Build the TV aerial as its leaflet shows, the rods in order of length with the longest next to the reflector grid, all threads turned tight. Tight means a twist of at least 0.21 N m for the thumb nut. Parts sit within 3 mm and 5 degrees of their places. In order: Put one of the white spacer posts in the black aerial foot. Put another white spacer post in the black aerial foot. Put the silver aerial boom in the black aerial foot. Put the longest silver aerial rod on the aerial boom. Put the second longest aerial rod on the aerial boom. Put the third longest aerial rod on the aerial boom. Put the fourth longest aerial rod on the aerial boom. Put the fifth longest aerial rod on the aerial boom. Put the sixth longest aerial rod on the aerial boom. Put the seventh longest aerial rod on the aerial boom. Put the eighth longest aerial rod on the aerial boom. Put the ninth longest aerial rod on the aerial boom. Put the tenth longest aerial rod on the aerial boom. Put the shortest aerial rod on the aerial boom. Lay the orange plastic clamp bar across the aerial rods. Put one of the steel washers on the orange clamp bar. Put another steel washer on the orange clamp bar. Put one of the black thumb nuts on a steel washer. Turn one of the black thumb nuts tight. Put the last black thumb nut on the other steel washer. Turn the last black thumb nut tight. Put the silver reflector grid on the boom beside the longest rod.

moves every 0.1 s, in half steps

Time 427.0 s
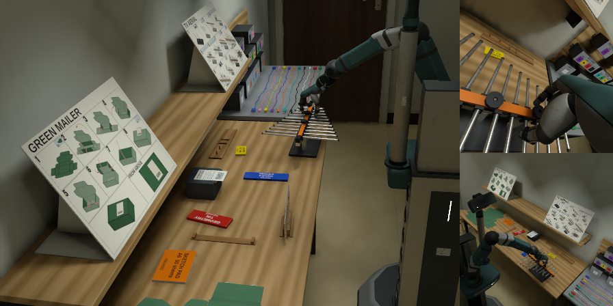C526 R569709768500600500424501565031t515515624i516579626m507543574e652614702

R521500527500506500500i498504500
R529500522501506502500
R534498508501506502500i499499499
R535500496i500496499
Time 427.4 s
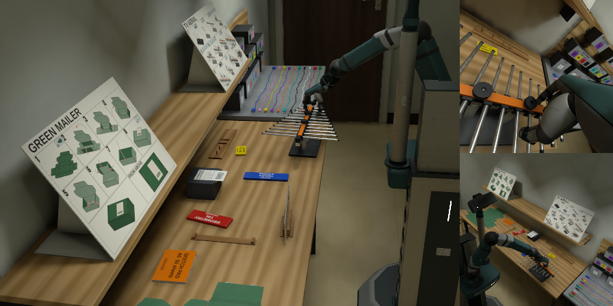C526 R574709771500600500427500568034t515515624i514584626m507543574e653613702

R527500482i500496499
R519500475i501493499
R508500468499496498500i502492500
R494498466499494498500i502492500
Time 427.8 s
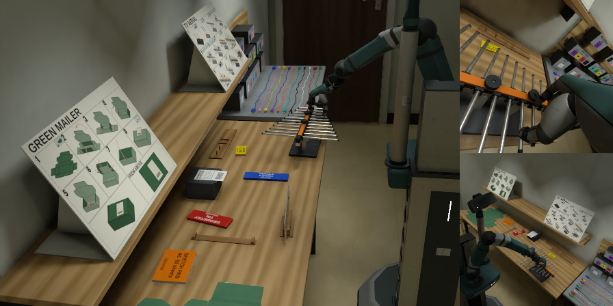C526 R578709767500600500426500568031t515515624i514578625m507543574e657611699

R480500470500492500500i502495500
R471500481500492500500i502499500
R468500495i501502501
R467500505500496500500i500504501
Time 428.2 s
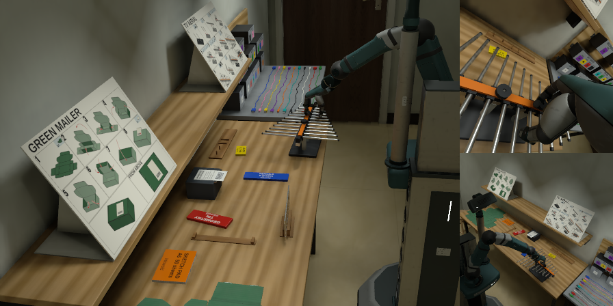C526 R572709764500600500424500564029t515515624i516574625m507543574e655612699

R472502516i499505501
R483500526500502500500i499505500
R495500532500504500500i499505500
R507500532500506500500i499504500
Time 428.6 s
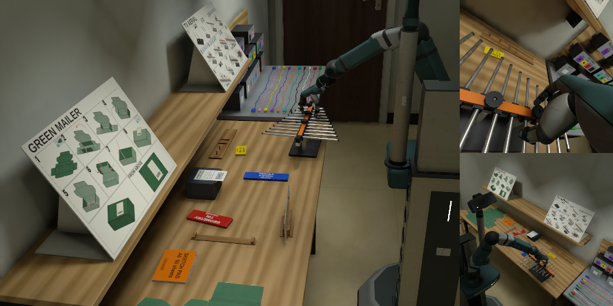C526 R569709768501600500424500565031t515515624i516579625m507543574e652614702

R521500527500506500500
R529500519501508502500
R534500504i499498500
R533500492500504500500i499497500
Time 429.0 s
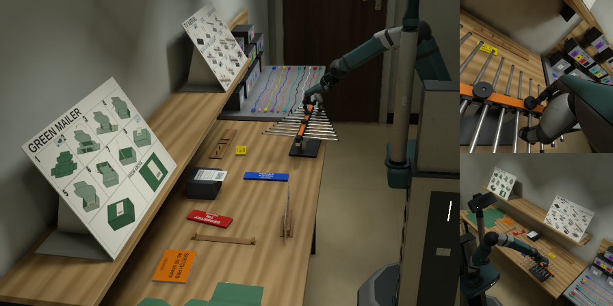C526 R574709771500600500427500568034t515515624i514584625m507543574e653613702

R527500482i500494500
R519500475500498500500i501493500
R508500468500496500500i502492500
R494498466500494500500i502492500
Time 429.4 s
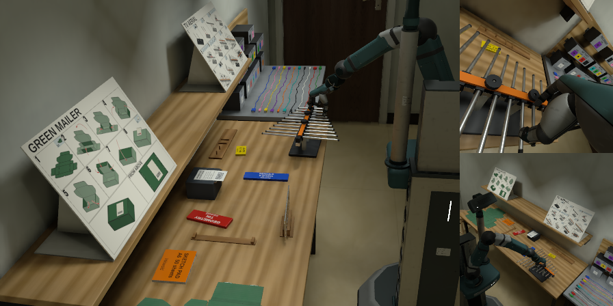C526 R578709767499600500426500568031t515515624i514577625m507543574e657611699

R478500471499492498500i502496500
R471502481499492498500
R469500494i500502500
R470500506i500504500
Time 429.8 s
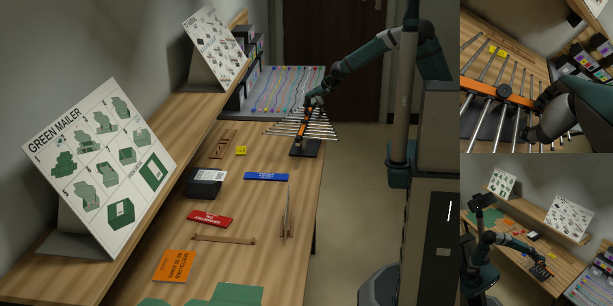C526 R572709763500600500424501565029t515515624i515574625m507543574e655612699

R473500518i500504500
R480500528i500506500
R494500531501504502500i499507500
R504500531i499507500
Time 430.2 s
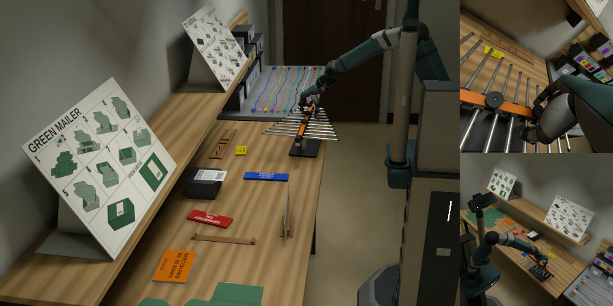C526 R569709768500600500424500565031t515515624i516579625m507543574e652614702

R503500527500504500500i498505500
R497500521
R495500511i499499500
Ri500497500
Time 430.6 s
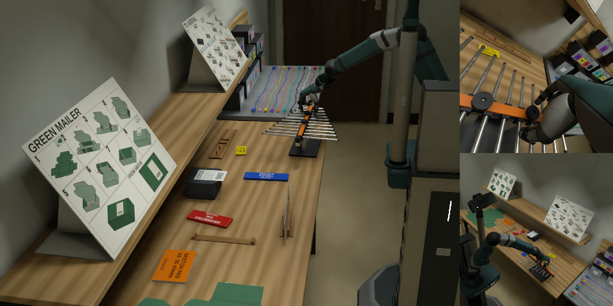C526 R568710772500600500425501566032t515515624i514581625m507543574e650615704

hold
hold
R517498501500502500500
R534498501501504502500
R539498498501504502500
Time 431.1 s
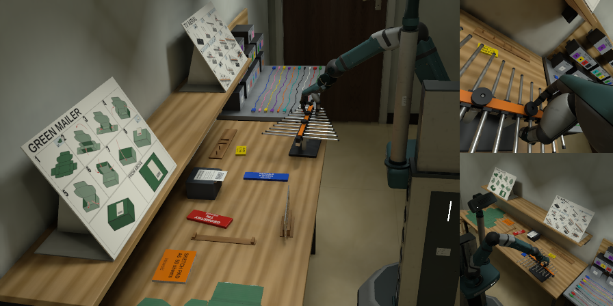C526 R571709772500600500426500567032t515515624i515581625m507543574e652614703

R535500491500504500500i501497500
R525500481
R520500472499498498500i501494500
R507500467499496498500
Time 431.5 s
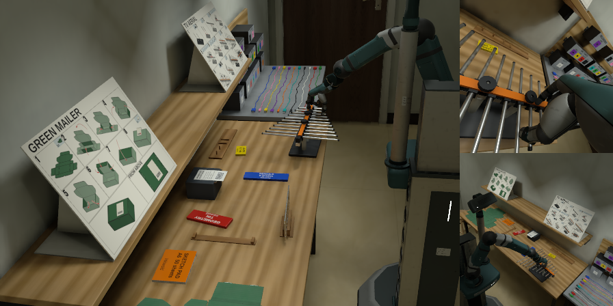C526 R577709769500600500427500568033t515515624i514581625m507543574e656612700

R492500467500494500500i502494500
R478502471500492500500
R471500481500492500500
R469500494i500502500
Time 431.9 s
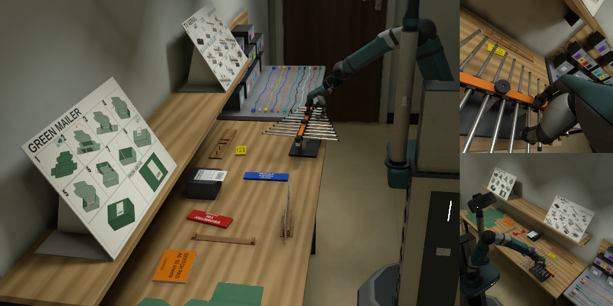C526 R574709764500600500424500565029t515515624i516574625m507543574e656611698

R469500504500496500500i499504501
R472500516500498500500i499505501
R482500527500502500500i499506501
R495500532500504500500i499506500
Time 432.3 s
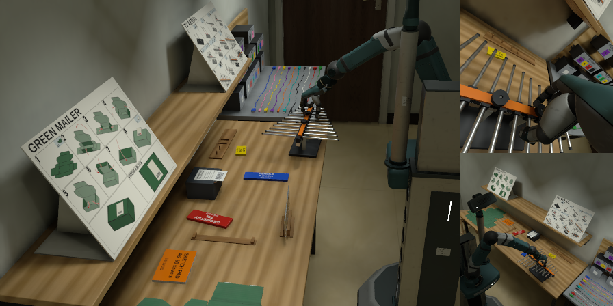C526 R569709766500600500423500564029t515515624i516576626m507543574e652613701

R507500532500506500500i499506500
R521500527500506500500
R529500519500506500500i498501499
R533500507500506500500i499498499
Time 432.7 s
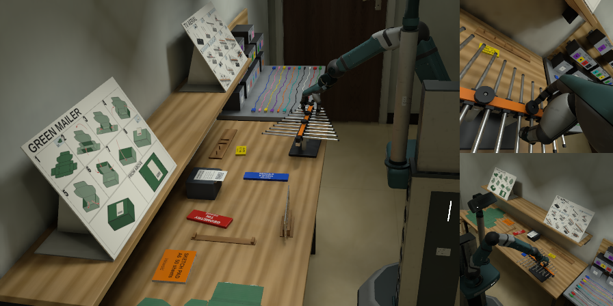C526 R572709771500600500426500567033t515515624i515583626m507543574e652614703

R533500495i499497500
R527500482i500495500
R518500473500498500500i501494500
R508500468500496500500i502492500
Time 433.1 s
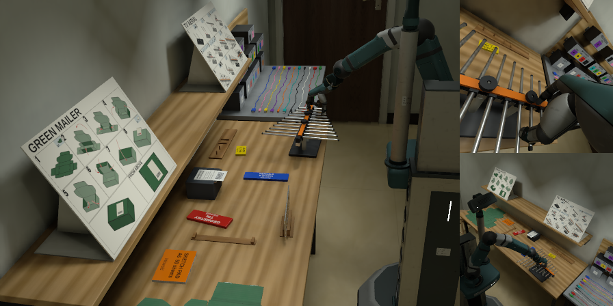C526 R577710769500600500427500568033t515515624i513583625m507543574e656612700

R495500467500494500500
R478500471500494500500i502495500
R471500481500494500500i502499500
R468500495500494500500i501501500
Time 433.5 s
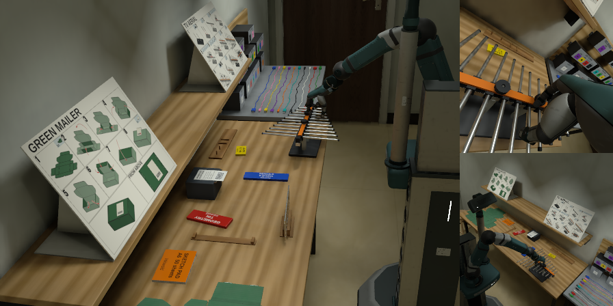C526 R574709764500600500424500565029t515515624i515574625m507543574e656611698

R467500505i500504500
R472500516
R483500526500502500500i499505501
R497500531500504500500i499504501
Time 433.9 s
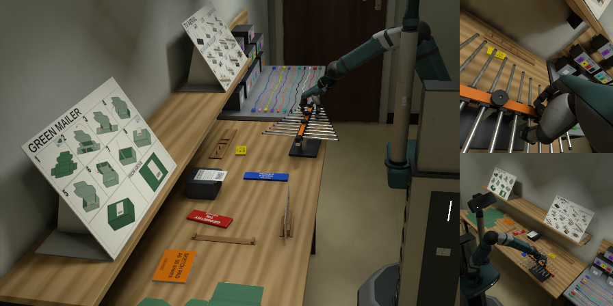C526 R569710766500600500423500564030t515515624i516576625m507543574e652613701

R507500532500506500500i499504501
R521502527500506500500i498503500
R529500519500506500500
R533498507500506500500i499498499
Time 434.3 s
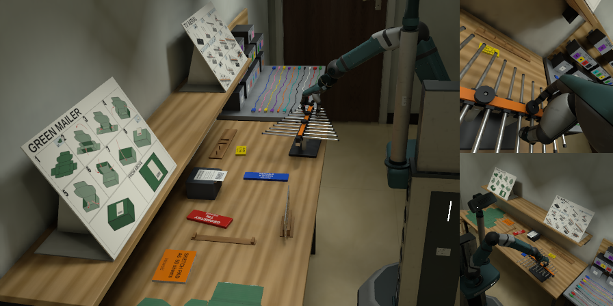C526 R572710771500600500426500567033t515515624i514583626m507543574e652614703

R533500495i500496499
R527500482
R521500474i501495500
R518500481i501494500
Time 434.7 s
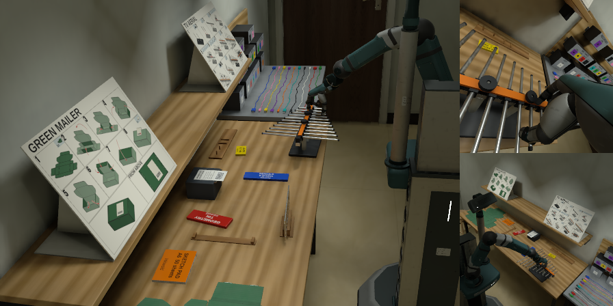C526 R577710769500600500427500568033t515515624i513582625m507543574e656612700

R514498493i502493500
R500500514500502500500i501497500
R487500531i501500500
R471502532i500502500
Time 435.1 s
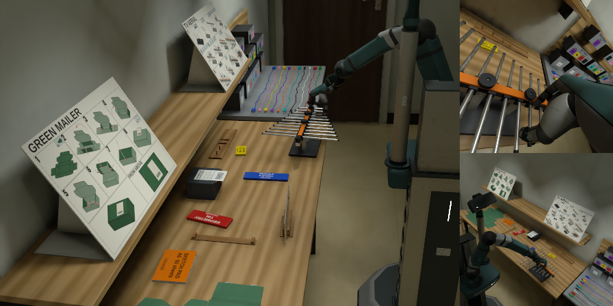C526 R578710771500600500428500569030t515515624i515576625m507543574e656612701

R461500521500498500500
R458498502500494500500
R462498490500494500500
R475500488
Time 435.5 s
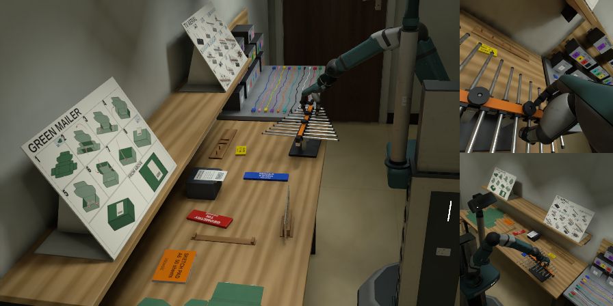C526 R570709772500600500426500567031t515515624i515578625m507543574e651615704

R489500495500498500500
hold
hold
R517500501501502502500
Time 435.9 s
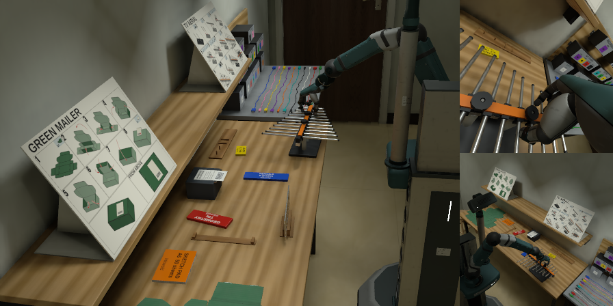C526 R568710772500600500425500566031t515515624i515578625m507543574e650615704

R533500499501504502500
R540500495500504500500
R534500489500504500500
R528500481i500495500
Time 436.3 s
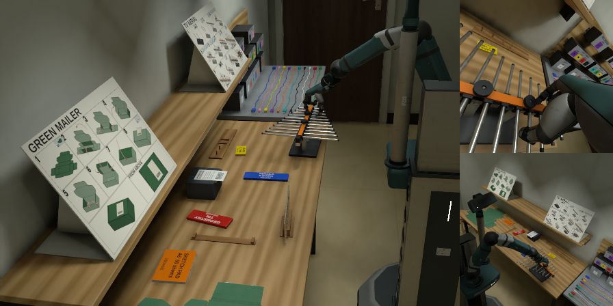C526 R574710771500600500427499568033t515515624i514583625m507543574e654613702

R520500472499498498500i501494500
R507500467499496498500i502493500
R494500466500494500500i502493500
R480502470500492500500i503495501
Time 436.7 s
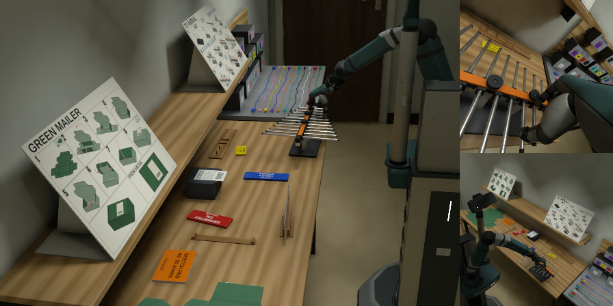C526 R577710766499600500426500568030t515515624i514577625m507543574e657611699

R468500478500492500500
R467500493499494498500i500501500
R467500505i500504500
R475502517i499504500
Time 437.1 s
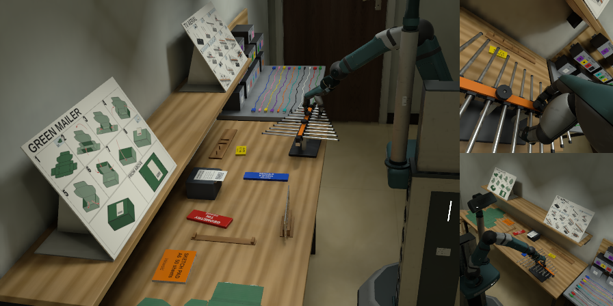C526 R571710764500600500423500564028t515515624i516573625m507543574e654612699

R481500525501502502500i499506500
R494500531501504502500i499504500
R505498533501506502500i498508500
R519500533500506500500i497510500
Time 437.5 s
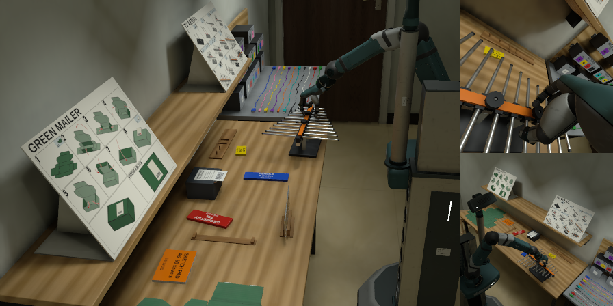C526 R568710768500600500424500565029t515515624i518574625m507543574e651614702

R532500529500508500500i497509500
R528500527i497505500
R509498518500504500500i498499500
R485500503500498500500i500496500
